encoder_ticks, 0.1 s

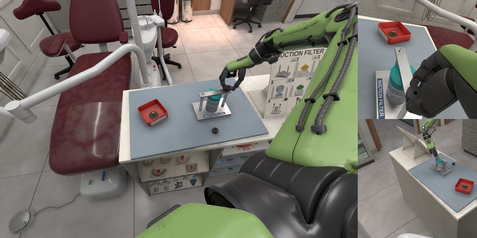R joints -49 114 67 60 92, 440 -491 154, -16 21 -97, 78 63 1, 20, tips 15 28 125, 24 64 125, 6 63 125, -10 43 56. Torso joints 679. Base. Camera 112 -39 624, 50 -30 -81, -52 -86 0
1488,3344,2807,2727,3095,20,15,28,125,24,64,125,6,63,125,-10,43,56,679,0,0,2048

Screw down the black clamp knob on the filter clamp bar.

1485,3350,2807,2732,3080,18,15,28,125,24,64,125,6,63,125,-10,42,56,679,0,0,2048
